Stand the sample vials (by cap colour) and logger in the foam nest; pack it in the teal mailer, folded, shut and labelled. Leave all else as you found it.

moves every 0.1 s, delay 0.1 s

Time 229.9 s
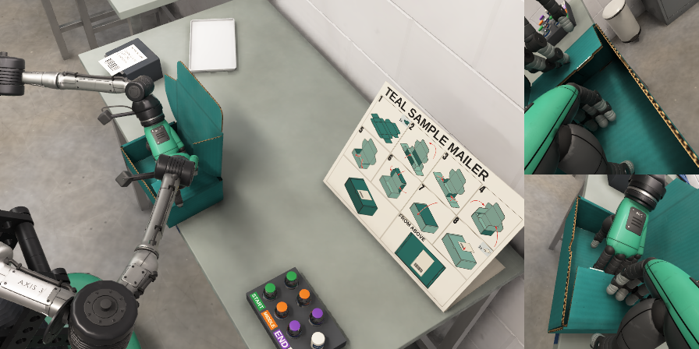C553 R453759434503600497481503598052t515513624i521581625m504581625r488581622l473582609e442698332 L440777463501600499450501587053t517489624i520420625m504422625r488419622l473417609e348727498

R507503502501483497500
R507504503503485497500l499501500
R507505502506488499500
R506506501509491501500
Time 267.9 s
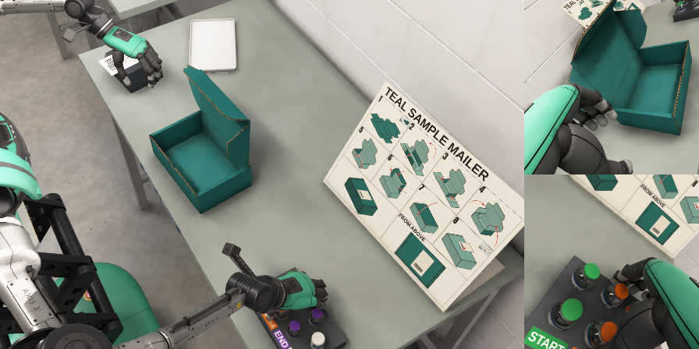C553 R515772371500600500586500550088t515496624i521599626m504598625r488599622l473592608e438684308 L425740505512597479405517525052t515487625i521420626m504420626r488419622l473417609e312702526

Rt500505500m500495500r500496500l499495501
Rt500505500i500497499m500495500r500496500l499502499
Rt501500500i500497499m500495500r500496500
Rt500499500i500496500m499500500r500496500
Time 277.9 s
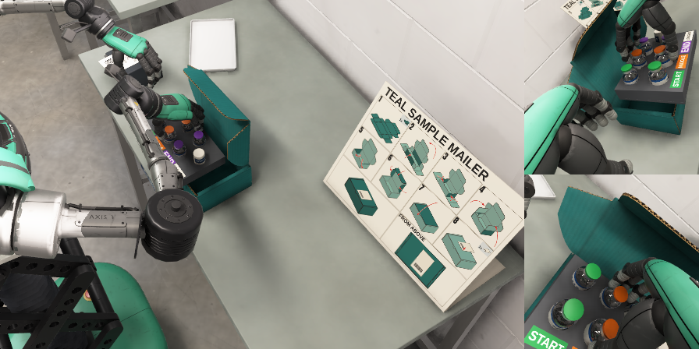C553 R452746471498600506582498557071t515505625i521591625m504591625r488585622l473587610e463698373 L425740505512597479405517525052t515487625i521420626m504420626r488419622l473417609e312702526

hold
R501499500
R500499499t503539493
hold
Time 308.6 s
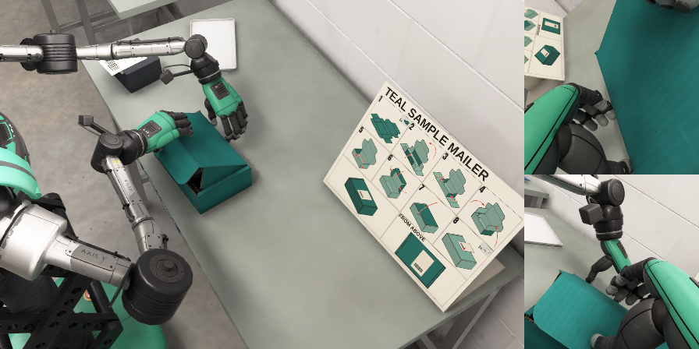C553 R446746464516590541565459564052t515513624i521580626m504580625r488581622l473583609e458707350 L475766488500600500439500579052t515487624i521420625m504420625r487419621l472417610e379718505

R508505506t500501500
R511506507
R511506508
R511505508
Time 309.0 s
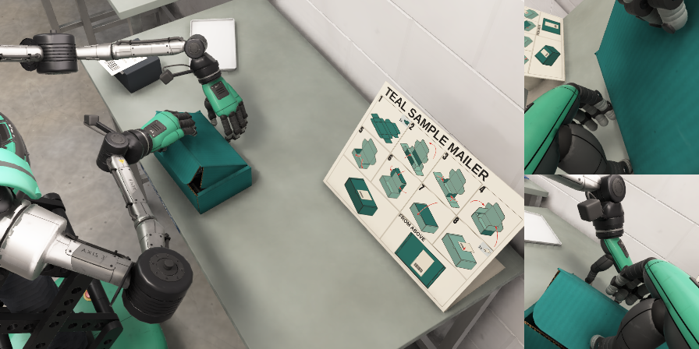C553 R449748465516590541565460564053t515512624i521580626m504580625r488581622l473583609e458707351 L475766488500600500439500579052t515487624i521420625m504420625r487419621l472417610e379718505

R510505507t500502500
R507507505
R503511502t500503500
R500514500t499504500e498504501
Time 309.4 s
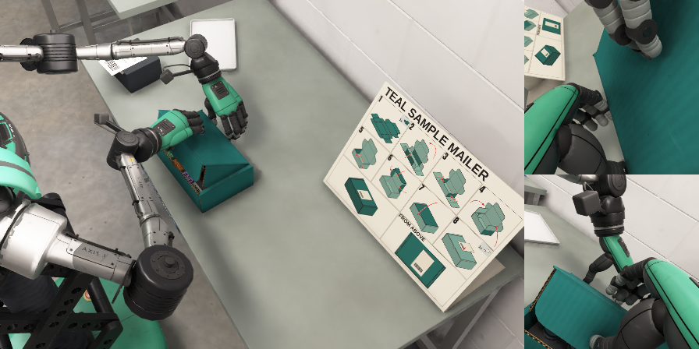C553 R453750468516590541565460565054t516511624i521580626m504580625r488581622l473583609e458708352 L475766488500600500439500579052t515487624i521420625m504420625r487419621l472417610e379718505

R499515499e498504501
R499515499
R499514499t499505500
R499509500
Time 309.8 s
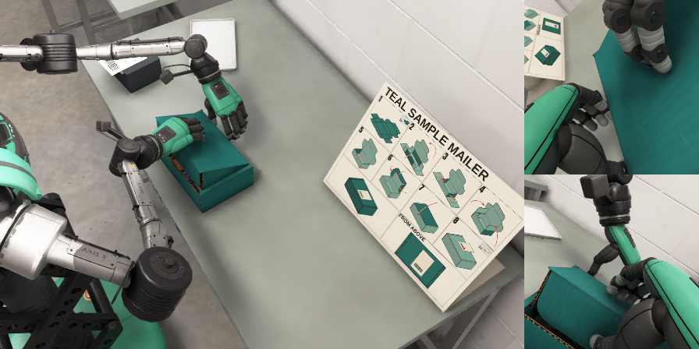C553 R452756468516590541565460565053t516512624i521580626m504580625r488581622l473583609e457710352 L475766488500600500439500579052t515487624i521420625m504420625r487419621l472417610e379718505

hold
Rt499506500i500500499
Rm500498500
Rt499503499i500504499m500502500r500503500l500504500
R500501500499500501500t499496500i500510500m500508500r500509500l500505500
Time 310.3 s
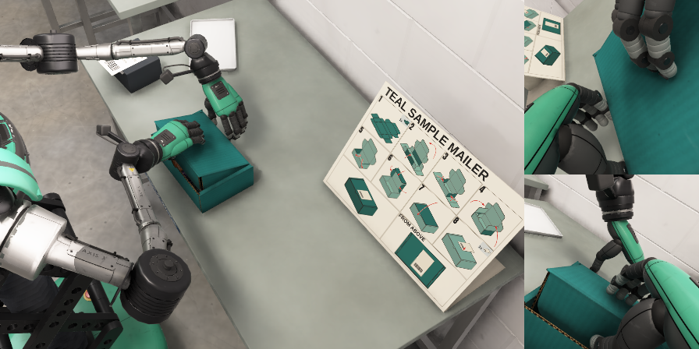C553 R452758468516590541565459564054t515512625i521580625m504582625r488581622l473583609e457711352 L475766488500600500439500579052t515487624i521420625m504420625r487419621l472417610e379718505

R499501499498500501500t499492500i500511500m500512500r500511500l500510499
R499500498497500502500t498491500
R498500498497500502500t498492500m500503500
R498500497497500502500m500499500
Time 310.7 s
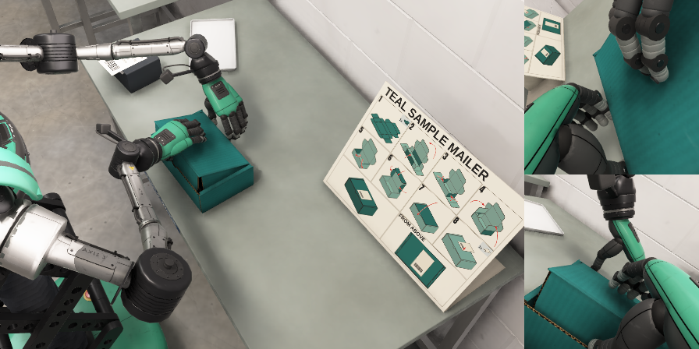C553 R451758467515591539565462565071t515506625i521591625m504593625r488592622l473593608e457710352 L475766488500600500439500579052t515487624i521420625m504420625r487419621l472417610e379718505

R498499497497500502500t501499500
R498499497497500502500i500499501
R497499498497500502500m500497500
R498498498496500503500i500498501m500496500
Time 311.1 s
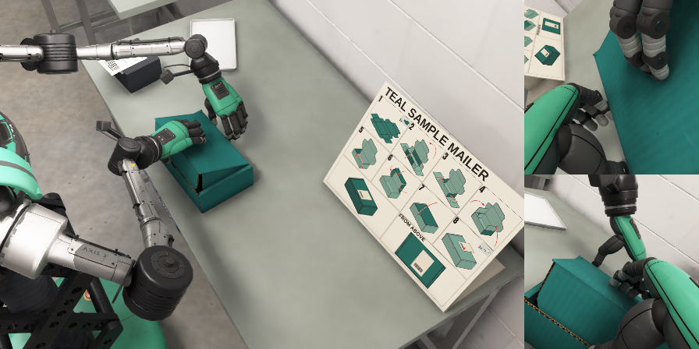C553 R451757466512593535566466567078t514501625i521593625m504594625r488593622l473594607e458709353 L475766488500600499439500579052t515487624i521420625m504420625r487419621l472417610e379718505

R499498499495501505500i500497500
R499497500493500507500m500495500
R499497500491500508500i499497500
R500496500491500509500e507487510
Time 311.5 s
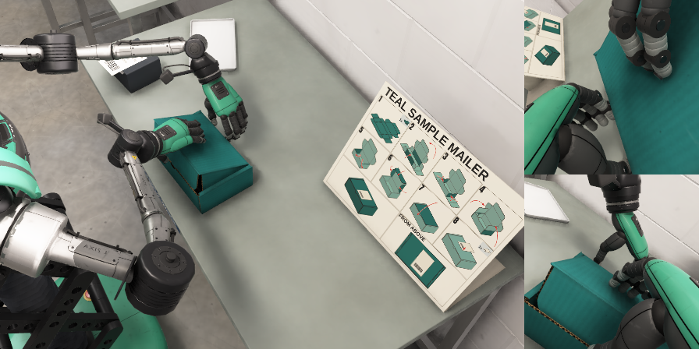C553 R450756466506596528569475568077t515501625i521592625m504594625r488593622l473594607e459707354 L475766488500600500439500579052t515487624i521420625m504420625r487419621l472417610e379718505

R500496501492500508500m500494501
R500497500495500506500i500499500
Ri500501500
Rm500494500
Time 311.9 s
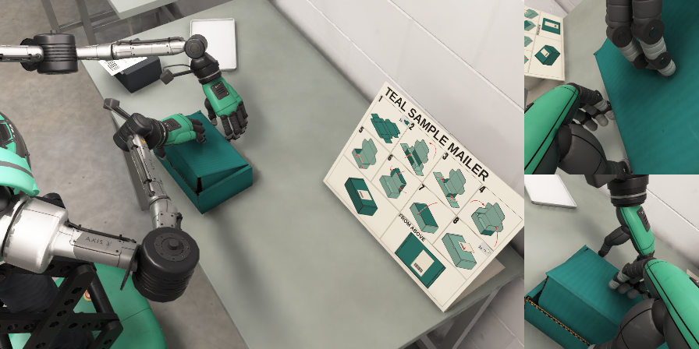C553 R450755465496598518571490570075t515501625i520590626m504593626r488593622l473594607e461703358 L475766488500600500439500579052t515487624i521420625m504420625r487419621l472417610e379718506

R499501499499500500500
hold
hold
hold
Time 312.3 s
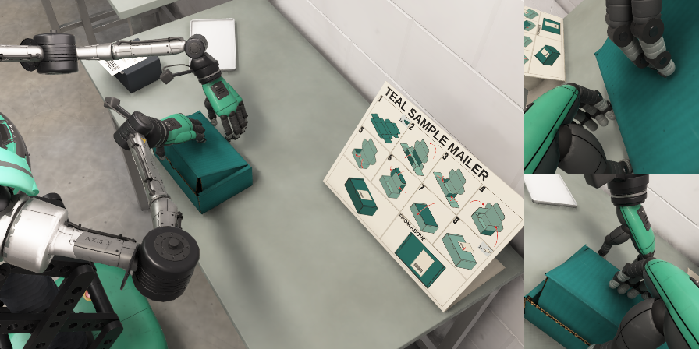C553 R450755465495598517571491570075t515501625i521592626m504592626r488593622l473594607e461703358 L475766488500600500439500579052t515487624i521420625m504420625r487419621l472417610e379718506

R499503499m500494499
R498505499
R498507499
R498507499m500496500
R498506498
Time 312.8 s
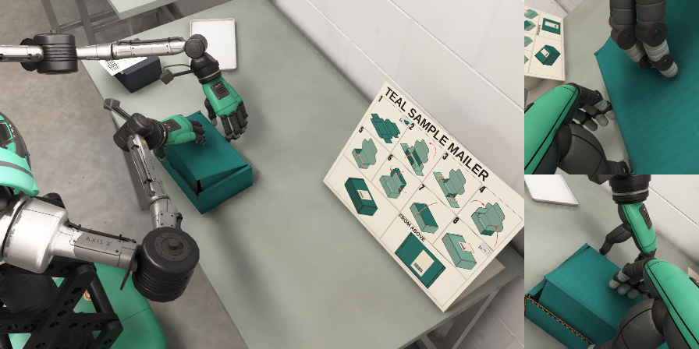C553 R449756465496598517571491570075t515501625i520592626m504591625r488593622l473594607e461704358 L475766488500600500439500579052t515487624i521420625m504420625r487419621l472417610e379718506

R498506498
R498506499
R499506499m500497501
R499506499
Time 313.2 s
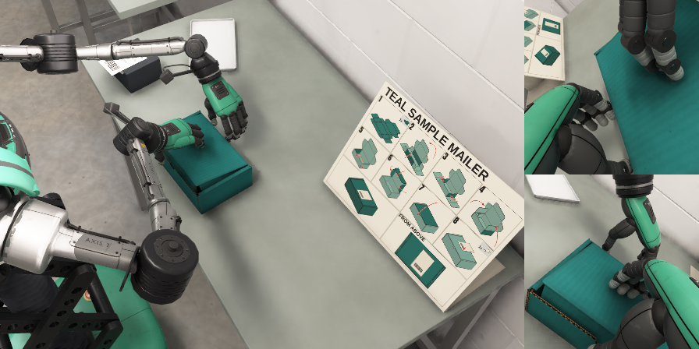C553 R449758465495598517571491570075t515501625i521592626m504591625r488593622l473594607e460705357 L475766488500600500439500579052t515487624i521420625m504420625r487419621l472417610e379718506

R499506499
R499506500m499498500
R499506500
R499506500
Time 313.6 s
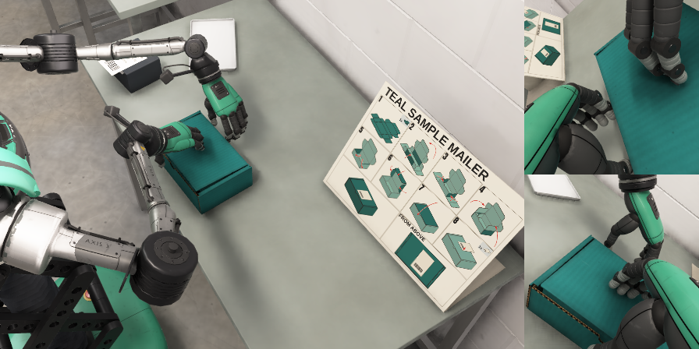C553 R448761464495598517571491570075t515501625i521592626m504591626r488593622l473594607e460706357 L475766488500600500439500579052t515487624i521420625m504420625r487419621l472417610e379718506

R499506500
R499506500m500499500
R499506499
hold
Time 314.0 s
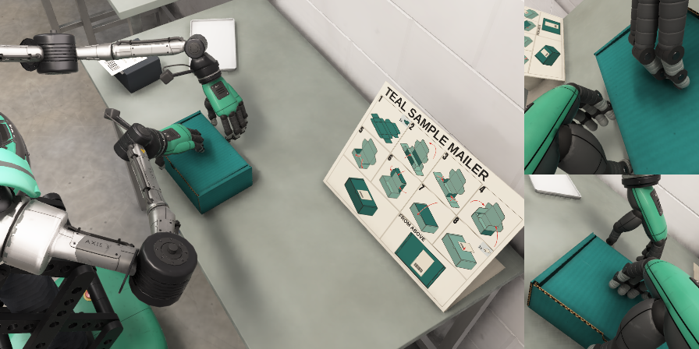C553 R448762464496598518571491570075t515501625i520592626m503591625r488593622l473594607e460707357 L475766488500600500439500579052t515487624i521420625m504420625r487419621l472417610e379718506

hold
R500505500m500499501
hold
R500501499 L500496500t500497500i500503500m500503500r500503500l500502500
R501484497499499501500 L500477501t500492500i500508500m500509500r500508500l500507500e499491508
